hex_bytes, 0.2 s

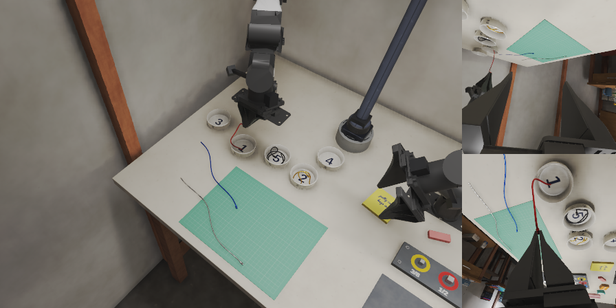R 35 697 657, -3 95 -31, 77 22 60, 4. L 323 672 406, -76 63 15, -20 -1 -98, 75. Camera 831, 0 78 62, 100 1 0

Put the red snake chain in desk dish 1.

80886B9457CF80A7AEFFF800800800800800800000
